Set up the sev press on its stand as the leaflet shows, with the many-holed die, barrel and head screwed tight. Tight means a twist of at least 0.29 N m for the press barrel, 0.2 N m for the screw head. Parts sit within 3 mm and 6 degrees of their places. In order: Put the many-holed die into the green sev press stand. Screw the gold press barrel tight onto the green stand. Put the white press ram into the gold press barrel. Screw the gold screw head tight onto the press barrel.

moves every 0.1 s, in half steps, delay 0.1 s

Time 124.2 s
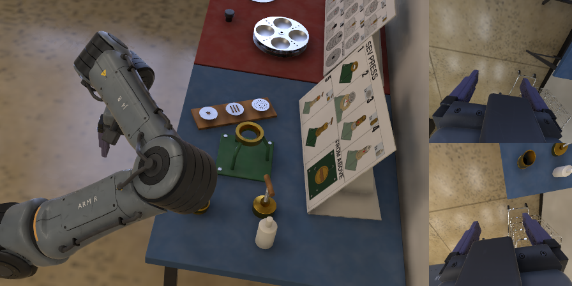C547 R475747465500600500599500488094e498675394 L385745494500600500599500488094e313661464

hold
B500499503
B499496510
B497493519
B496489529
B496486538
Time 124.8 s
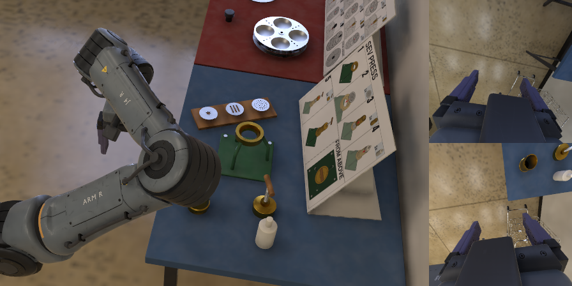C547 R474747469500600500600500492094e500675397 L383745493500600500600500492094e313661462

B495483546
B494479554
B493477561
B493475567
B493473572
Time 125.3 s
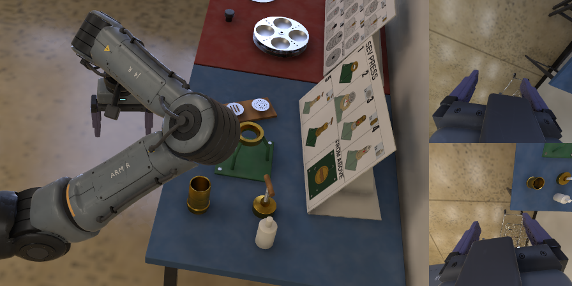C547 R468747484500600500599500512094e507675417 L374745490500600500599500512094e311661446

B492471576
B492470578
B492470579
B492470580
B492470579
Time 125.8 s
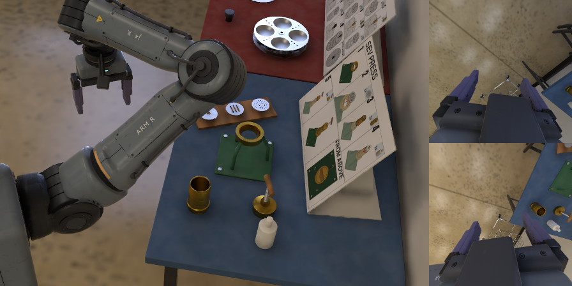C547 R454747503500600500592500540094e511675451 L362745482500600500591500540094e315661422

B492471577
B492472573
B493474569
B493476564
B494478558
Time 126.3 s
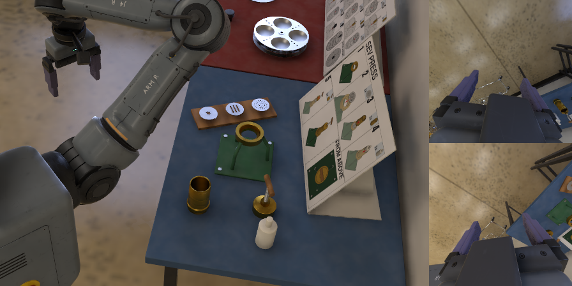C547 R438747516500600500578500562094e505675483 L355745472500600500578500562094e325661400

B495481550
B495484542
B496488533
B497491524
B498495515
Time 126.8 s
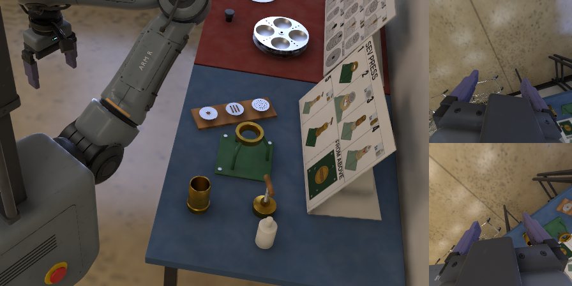C547 R424747523500600500565500576094e497675502 L351745464500600500565500576094e335661388

hold
hold
hold
hold
R499502502500498500472
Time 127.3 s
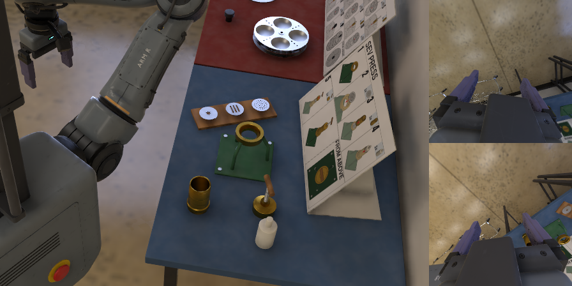C547 R423747524500600500564500577094e495675505 L350745463500600500564500577094e336661387

R488516507499492502500e493496500
R479536515495482504500e483490501
R474560526494470506500e474496514
R473578535491464506500e473514535
R489588543490464505500e474528543
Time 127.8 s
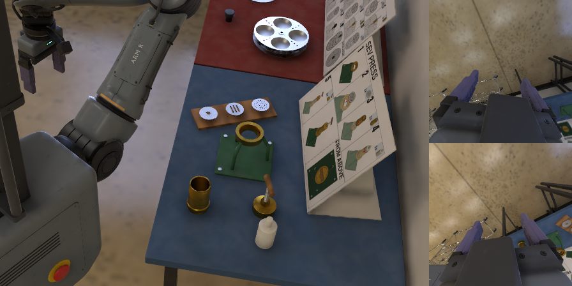C547 R418757528498600496550505587079e491674506 L350745463500600500564500577094e337661387

R511588550489468502500
R535580552491474499500
R556572553493482496500
R570562553497488493500
R579554551500494493500
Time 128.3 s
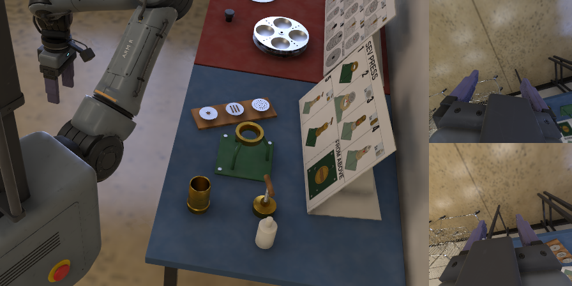C547 R424777540500599487528513595066e486681516 L350745463500600500564500577094e337661387

R584548547502498494500
R588546545504500493500
R590544542504500493500e524514496
R591542540505502496500e523512494
R594538540507504497500
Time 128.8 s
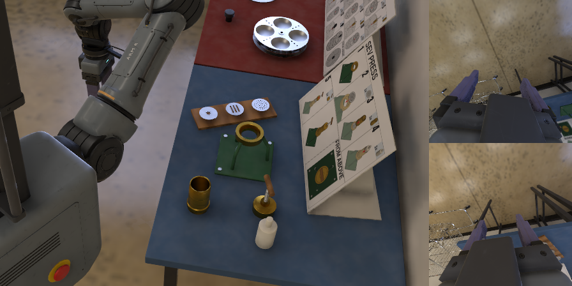C547 R449792554507599488526510596066e492687517 L350745463500600500564500577094e336661387

R594534540506504499500
R596530539506502502500
R596526539507500504500
R596520536508498505500
R597516534507494507500e521498483
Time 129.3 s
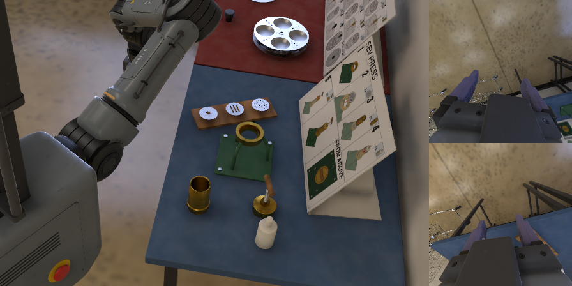C547 R475801565505600493528505596066e501691514 L350745463500600500564500577094e337662387

R599512536506488509500e516498487
R600510534506480509500
R599506531506472509500
R600504529506464509500
R598502528506456509500
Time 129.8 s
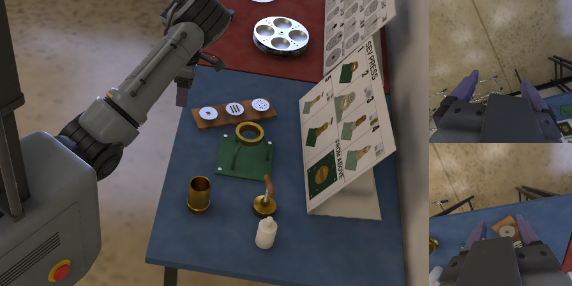C547 R503803575497600498509502600066e506691510 L350745463500600500564500577094e336661387

R598500526506450506500
R596498522506446502500
R594496521507442500500
R595498519505436496500
R593500518504432493500
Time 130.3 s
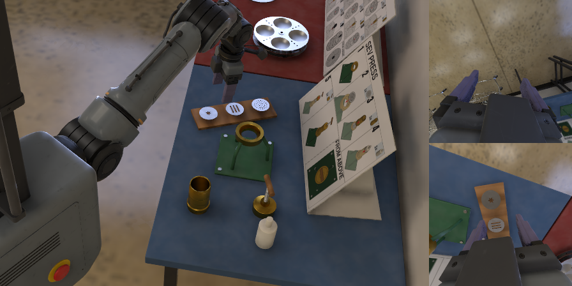C547 R529803581493600500459497591066e506696513 L350745463500600500564500577094e336661387

R588504519504428493500
R582510517503424495500
R569514514502428494500
R556516510502436494500
R538514508502452497500
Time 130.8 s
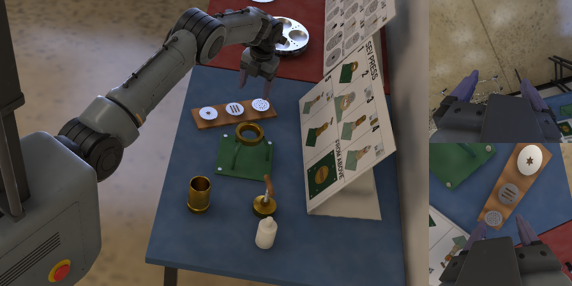C547 R551805586499600500411499545066e505709519 L350745463500600500564500577094e336661387

R523512505501468498500
R511506502501484498500
hold
R499500502500500500500
R500500500
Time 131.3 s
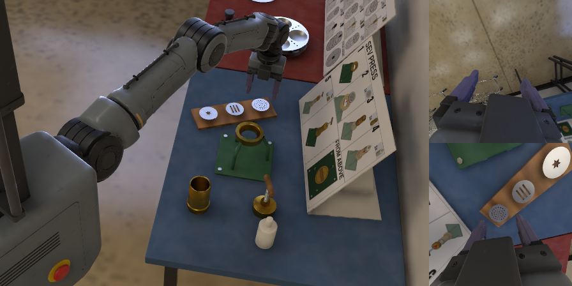C547 R555807587500600500403500525066e506716520 L350745463500600500564500577094e337661387

hold
hold
R502520497
R506540494
R504546493
R502538497
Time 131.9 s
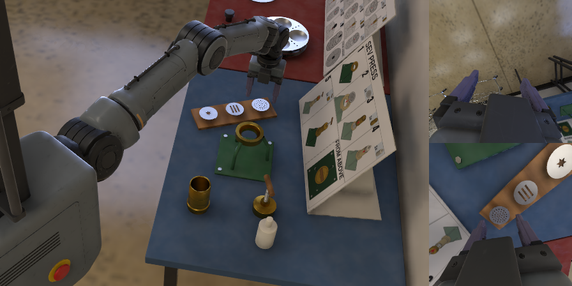C547 R556810587500600500403500525066e507719520 L350745463500600500564500577094e337661387

R501526498
R502516501
hold
R500502500
hold
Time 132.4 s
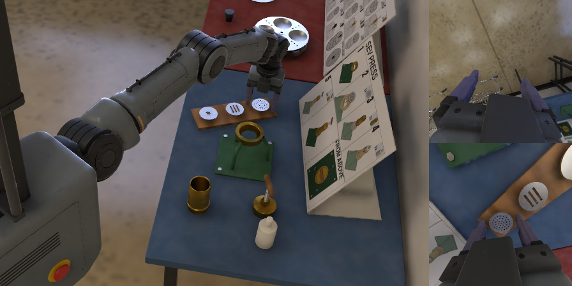C547 R556818586500600500403500525066e507724521 L350745463500600500564500577094e337661387

hold
R500500500500500500495
hold
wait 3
R500500500500500500495
hold
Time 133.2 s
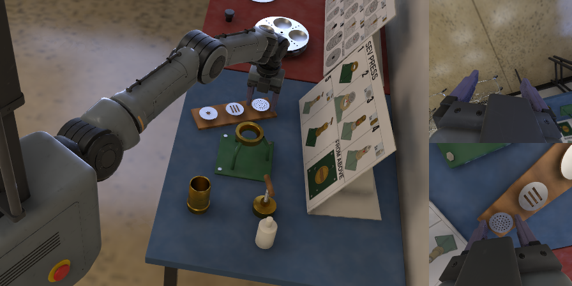C547 R556818586500600500403500525061e507724520 L350745463500600500564500577094e337661387

R500500500500500500495
hold
R500500500500500500495
hold
hold
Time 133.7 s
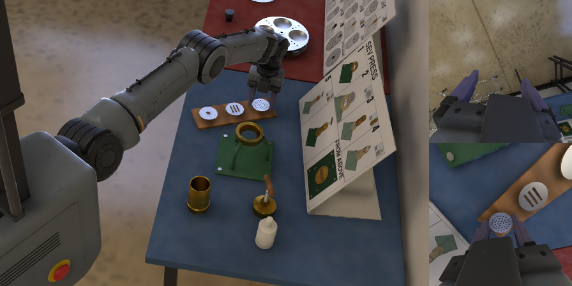C547 R556818586500600500403500525051e507724520 L350745463500600500564500577094e337661387

R498488499500498500500
R498466499500494500500
R496444488500484500500
R491430463500470500500
R485430438500460500500
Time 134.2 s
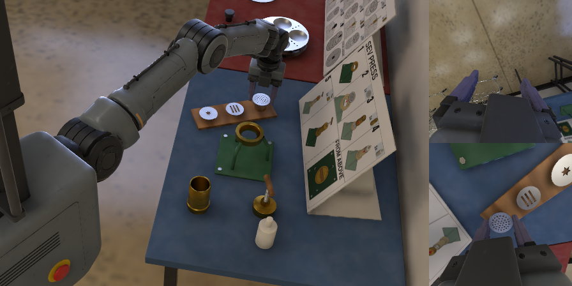C547 R556809584500600500401500516051e507716520 L350745463500600500564500577094e337661387

R480438420499456502500
R477450411497454501500
R476456408497452501500e457416479
R476462405499452502500e454428482
R477468404499452502500
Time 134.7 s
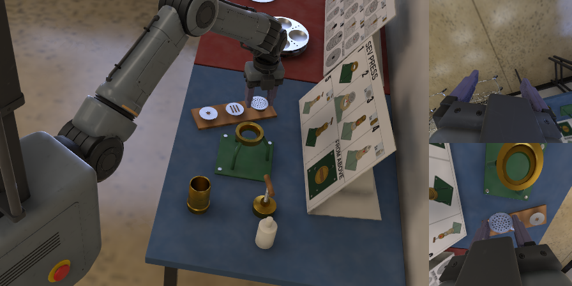C547 R550794561501600500404501474051e499687513 L350745463500600500564500577094e337661387

R476476408499456502500
R479482419497464501500
R484490437497476501500
R489498455499488502500
R494502472
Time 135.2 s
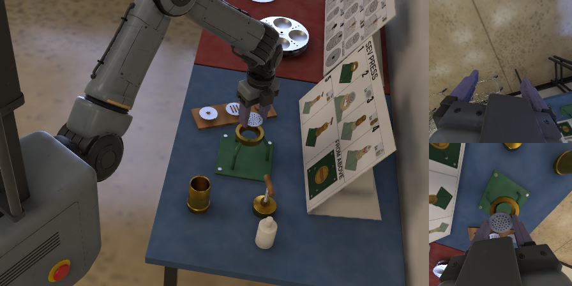C547 R545789540500600500417500445051e488674509 L350745463500600500564500577094e336661387

R498502489
hold
hold
R500500500
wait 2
R500514500
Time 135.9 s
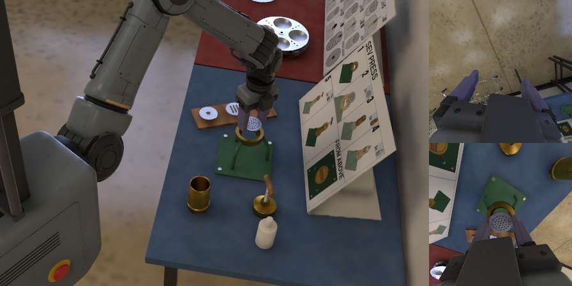C547 R545790537500600500417500444051e487673508 L350745463500600500564500577094e336661387

R499526502
R497528501
R497522501
R500516500
R500510500
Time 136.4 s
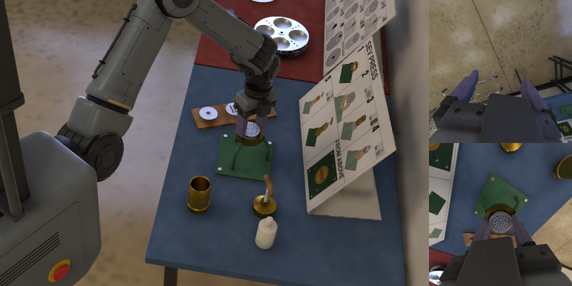C547 R544795537500600500417500444051e489676510 L350745463500600500564500577094e336661387

R500506500
hold
hold
R500500500500500500514
hold
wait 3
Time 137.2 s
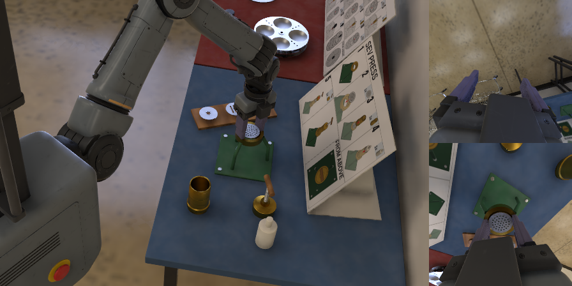C547 R544796537500600500417500444051e489677510 L350745463500600500564500577094e336661387

hold
R500496500
R500486500
R500482500
R500484500
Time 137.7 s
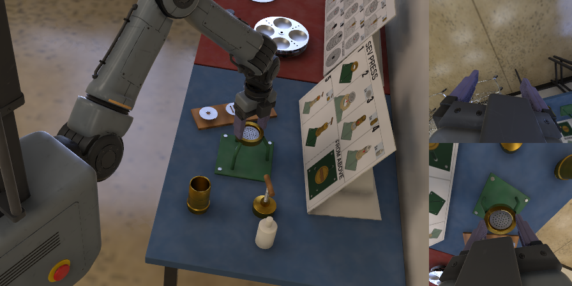C547 R544795537500600500417500444065e489676510 L350745463500600500564500577094e336661387

R500488500
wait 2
R500500500
hold
B502503498
B509510491
